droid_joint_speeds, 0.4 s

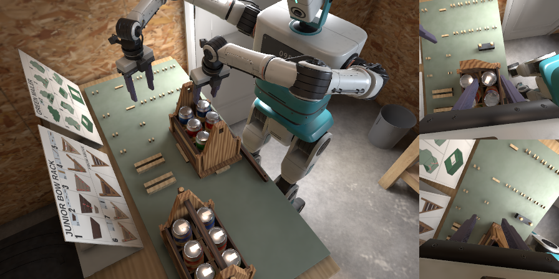R joints 125 53 -124 88 -70 86 111, 494 -359 206, 0 0 -100, -99 -12 0, 73. L joints 115 -7 -100 86 -59 64 -16, 339 -182 205, -6 -27 -96, -97 22 0, 64. Torso joints 388. Base. Camera 883 425 967, -43 -46 -78, -73 68 0

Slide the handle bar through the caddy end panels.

[0.00, 0.00, 0.00, 0.00, 0.00, 0.00, 0.00, 0.43, 0.29, 0.45, -0.03, 0.71, 0.07, 0.02, 0.20, 0.75, -0.001, 0.000, 0.000, 0.000]
